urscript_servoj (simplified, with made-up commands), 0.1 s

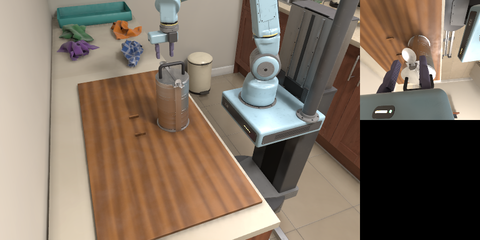R joints 30 8 19 114 -22 68 -119, 438 -89 1102, 0 0 -100, -100 -1 0, 42. Torso joints 526. Base. Camera 730 831 1544, -27 -74 -62, -94 34 0
servoj([0.5217, 0.1428, 0.3245, 1.9961, -0.3806, 1.1868, -2.0788])
rq_move(106)
set_torso([0.526])
set_base([0.000, 0.000, 0.0000])

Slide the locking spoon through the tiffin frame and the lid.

servoj([0.5804, 0.0601, 0.2931, 1.9875, -0.3816, 1.2924, -2.2215])
rq_move(4)
